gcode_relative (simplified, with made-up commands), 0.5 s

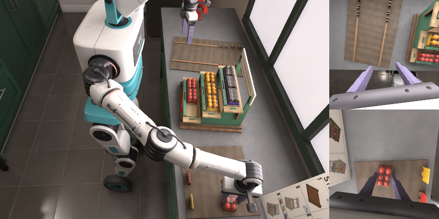R 587 -451 861, 0 0 -100, -100 -1 0, 50. L 330 350 1029, 0 0 -100, 34 -94 0, 86. Base. Camera 331 -782 1816, -5 61 -79, 99 13 4

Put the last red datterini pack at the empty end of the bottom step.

T1 G91 G1 X-2.6 Y2.2 Z26.0 A0.0 B0.0 C0.0 S48.3
